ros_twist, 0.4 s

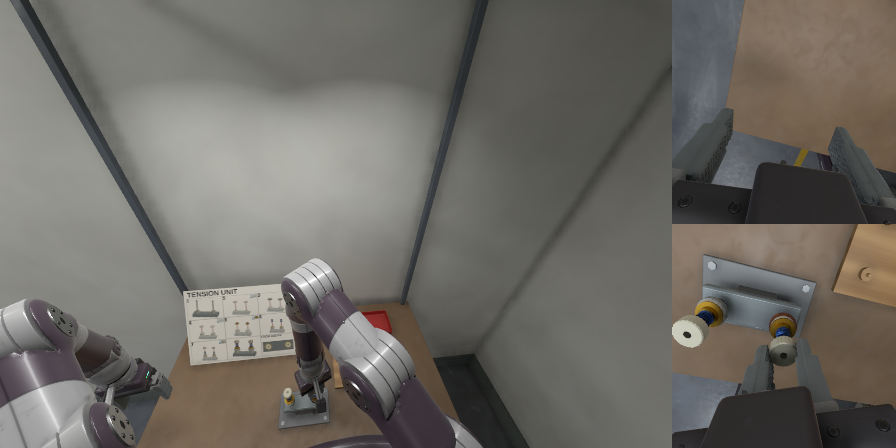R 325 -20 148, -2 -1 -100, 29 -96 0, 25. L 380 430 237, 0 0 -100, 0 -100 0, 94. Base. Camera 28 -16 967, 81 -19 -56, -23 -97 0

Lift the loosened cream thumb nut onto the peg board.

right_twist: {linear: {x: 0.001, y: -0.002, z: 0.010}, angular: {x: 0.02, y: 0.01, z: 1.08}}
right_gripper: {position: 0.016}
left_twist: {linear: {x: 0.001, y: 0.000, z: -0.001}, angular: {x: 0.00, y: 0.00, z: 0.00}}
left_gripper: {position: 0.094}
cmd_vel: {linear: {x: 0.000, y: 0.000}, angular: {z: 0.000}}
